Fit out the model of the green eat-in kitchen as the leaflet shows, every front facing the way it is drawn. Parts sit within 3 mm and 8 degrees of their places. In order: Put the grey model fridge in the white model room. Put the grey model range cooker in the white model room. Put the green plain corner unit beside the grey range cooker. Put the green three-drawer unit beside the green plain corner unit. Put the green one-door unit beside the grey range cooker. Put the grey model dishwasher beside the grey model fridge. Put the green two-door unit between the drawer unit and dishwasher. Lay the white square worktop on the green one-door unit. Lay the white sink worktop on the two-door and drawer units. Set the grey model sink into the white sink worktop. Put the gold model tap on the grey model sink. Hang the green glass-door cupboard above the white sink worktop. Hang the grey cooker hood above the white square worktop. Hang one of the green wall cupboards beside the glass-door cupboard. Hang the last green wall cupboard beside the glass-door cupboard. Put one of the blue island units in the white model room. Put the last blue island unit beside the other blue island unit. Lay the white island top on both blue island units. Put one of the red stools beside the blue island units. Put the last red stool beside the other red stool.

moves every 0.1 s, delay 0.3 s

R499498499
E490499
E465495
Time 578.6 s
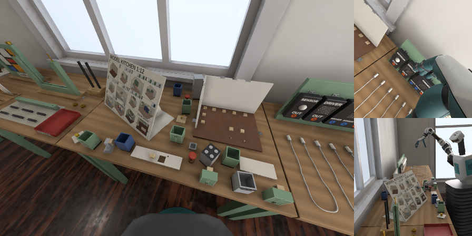C547 R648515283500600500499500600096t515488623i521606624m504606625r487607622l472604602e624519205 E500537

E431490
E398485
E377482
E372481
E385483
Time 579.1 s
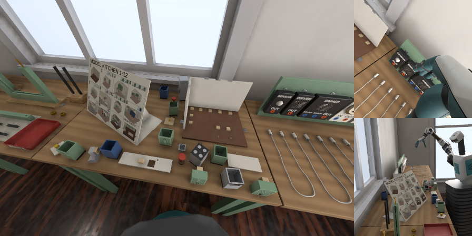C546 R637516304500600500483500599096t515488623i521606624m504606625r487607622l472604602e626519224 E491535

E415487
hold
hold
hold
hold
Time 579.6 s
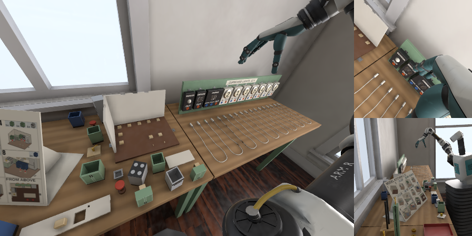C538 R573519363500600500432500574096t515488623i521606624m504606625r487607622l472604602e607522289 E458530

hold
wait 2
B501502500
B503508502
B507517504
B511528506
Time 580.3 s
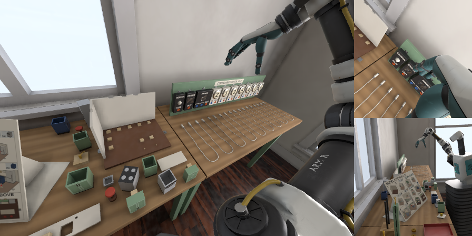C537 R567519366500600500429500570096t515488623i521606624m504606625r487607622l472604602e604522293 E455530

B514538507
B517546509
R497498499 B520553511
B523559512
B524563513
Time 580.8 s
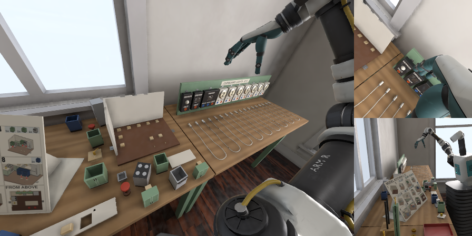C538 R566519365500600500429500570096t515488623i521606624m504606625r487607622l472604602e606522293 E455530

B525565513
B525568514
B525567514
R499498498 B524564513
B523560512
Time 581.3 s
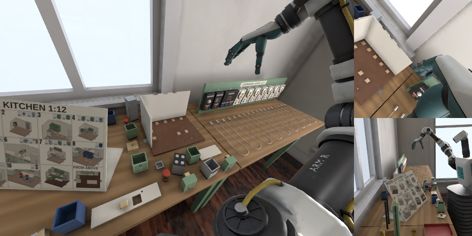C537 R566519366500600500429500570096t515488623i521606624m504606625r487607622l472604602e608522294 E455530

B521555511
B518548510
B516540508
B512532507
B509523505
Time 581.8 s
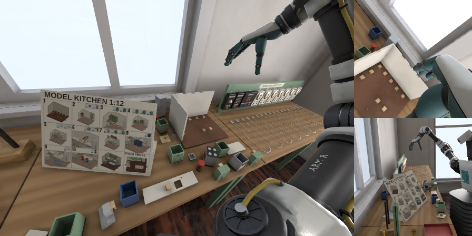C537 R567519366500600500429500570096t515488623i521606624m504606625r487607622l472604602e608523294 E455530

B504512503
B503505501
B504508502
B509516503
B514527505
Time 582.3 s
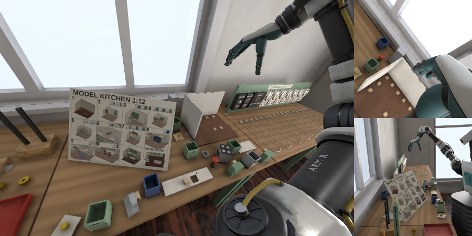C537 R567519366500600500429500570096t515488623i521606624m504606625r487607622l472604602e606523294 E455530

B520536508
B523544510
B527551511
B529555511
B532559513
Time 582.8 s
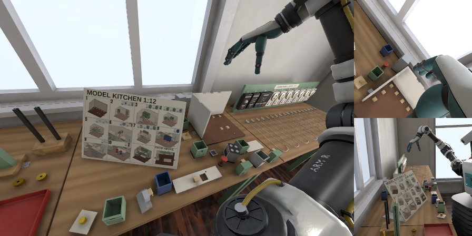C537 R565519365500600500429500570096t515488623i521606624m504606625r487607622l472604602e606522293 E455530

B533562514
B533563514
B533563513
B532561513
B531558513
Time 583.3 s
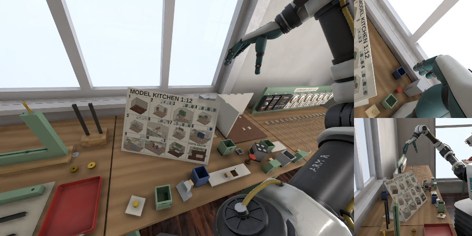C537 R566519365500600500429500570096t515488623i521606624m504606625r487607622l472604602e608522293 E455530

B528553512
B526548510
B522541509
B518533507
B513524506
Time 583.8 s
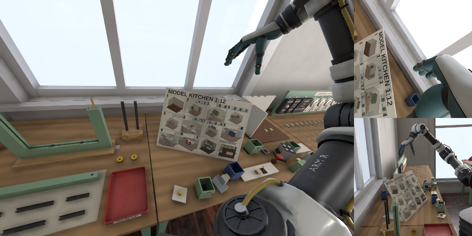C537 R567519366500600500429500570096t515488623i521606624m504606625r487607622l472604602e608523294 E455530

B508515503
hold
hold
hold
hold
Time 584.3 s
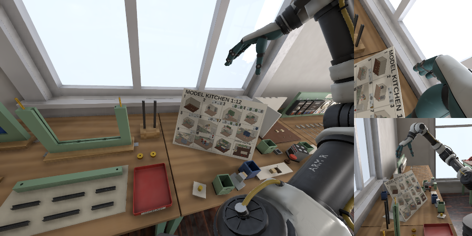C537 R567519366500600500429500570096t515488623i521606624m504606625r487607622l472604602e606523294 E455530

hold
hold
hold
hold
R500499499500501500500
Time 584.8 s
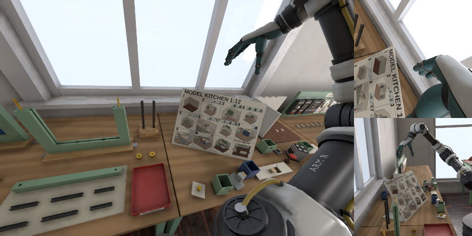C537 R566519366500600500429500570096t515488623i521606624m504606625r487607622l472604602e604522293 E455530

R501499502498508500500
R501500503495517499500
R501500499492526499500
R499500493490531500500
R499499489489534501500
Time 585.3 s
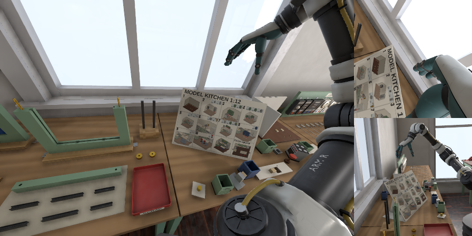C537 R567519366500600498433501575096t515488623i521606624m504606625r487607622l472604602e604523293 E455530

R500498490489535502500
R502497495490535504500
R503498501490535505500
R506499510491536506500
R508500518491536507500
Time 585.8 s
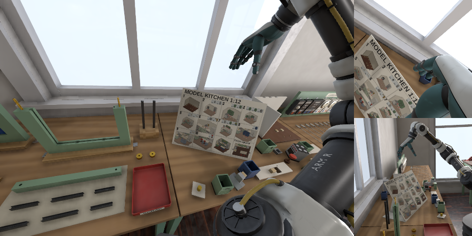C537 R567519363493598482480516597096t515488623i521606624m504606625r487607622l472604602e603519292 E455530

R511501528493535508500
R513502535494535509500
R515503543495535510500
R515505546496535510500
R515507545498533509500
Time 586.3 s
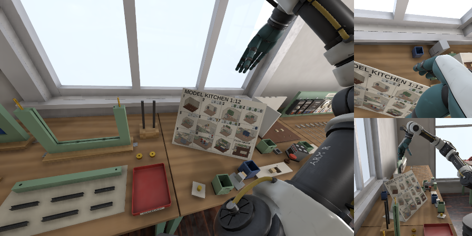C537 R570520371470593478534532588096t515488623i521606624m504606625r487607622l472604602e598511292 E455530

R512509539499529508500
R510511528500523507500
R506511517501518506500
R503507506501510503500
hold
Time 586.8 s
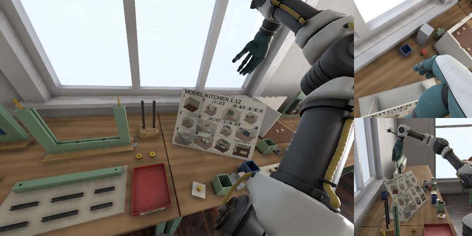C537 R576524393448585495568545557096t515488623i521606624m504606625r487607622l472604602e582503302 E455530

hold
hold
hold
hold
hold
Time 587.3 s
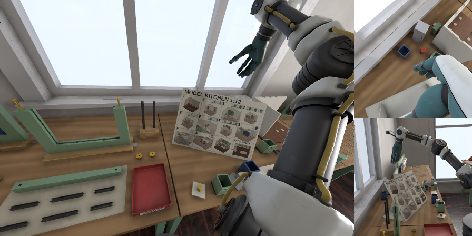C537 R577526397445583502573547549096t515488623i521606624m504606625r487607622l472604602e579504305 E455530

R500497496
R500497495
hold
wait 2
R495493492499496498500
R490489484497492496500
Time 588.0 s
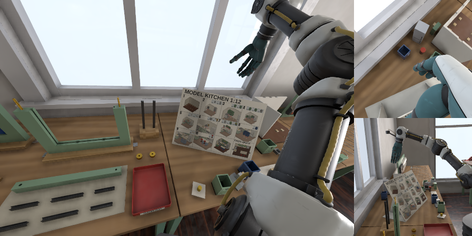C537 R577526396445583502573547549096t515488623i521606624m504606625r487607622l472604602e580504305 E455530

R485490474496487494500
R481497467495484492500
R477509463495480490500
R473519466494476487500
R472528483495473485500
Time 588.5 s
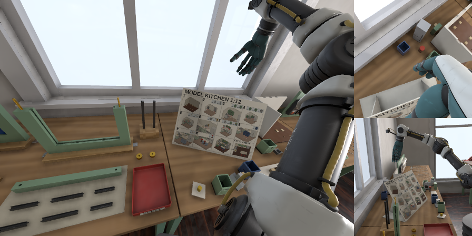C537 R573524390450586493570545556096t515488623i521606624m504606625r487607622l472604602e581502303 E455530

R475533504496472484500
R479535526497474485500
R484534538498477487500
R488530542500481489500
R489527541501484491500
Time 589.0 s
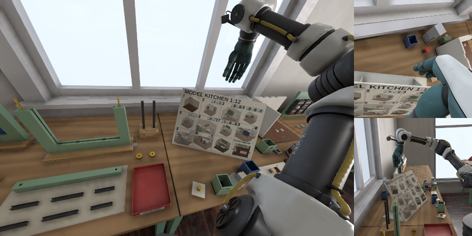C537 R562536382479593471551536578096t515488623i521606624m504606625r487607622l472604602e587506301 E455530

R489523533502486492500
R489519524503489494500
R493511512502493496500
hold
hold
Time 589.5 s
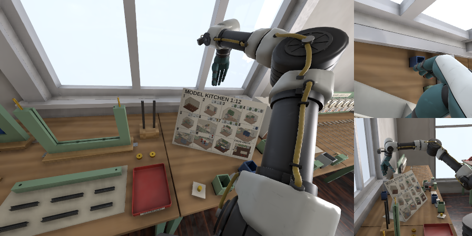C537 R557551400505594467531530590096t515488623i521606624m504606625r487607622l472604602e568504312 E455530

hold
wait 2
Rr500499500
Ri501500500m501500500r500480501l501492504
Ri502500500m502500500r501448487l503463506
Ri502500500r502439457l507439486
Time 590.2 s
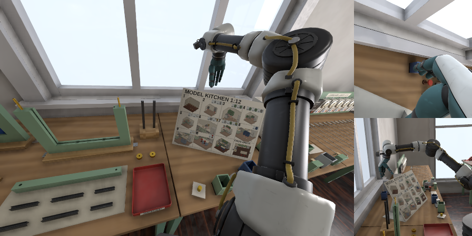C537 R556553402509595469528528592096t515488623i521606624m504606625r487607622l472604602e564504314 E455530

Rr502461448l506449460
Rr502488463l504476457
Rr501499489l500497472
Rr500500498l500500492
Rr500500498l501500498
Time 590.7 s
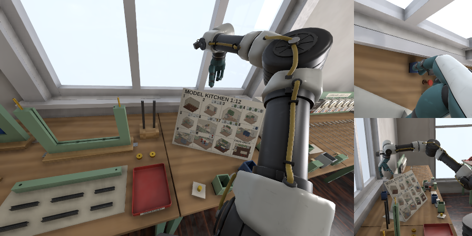C537 R556553402509595469528528592096t515488623i523606624m506606625r490540575l479539578e564504314 E455530

Rl500500498 B498497500
Rr500500498l500500498 B494491500
Rr500500498 B489483500
Rl500500499 B485477500
B482472500
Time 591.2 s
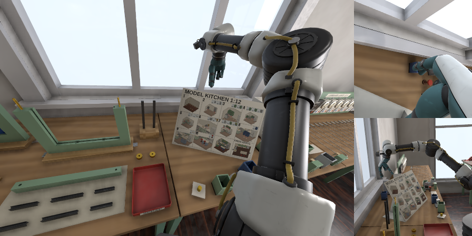C537 R556553402509595469528528592096t515488623i523606624m506606625r490540568l479539561e565504314 E455530

B479467500
B477464500
R499498498 B476462500
B475462500
B476463500
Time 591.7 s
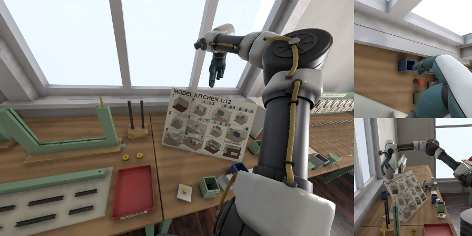C537 R557553402509595469528528592096t515488623i523606624m506606625r490540566l478539559e563505314 E455530

B477465500
B480469499
B483473500
B487479500
B491486500
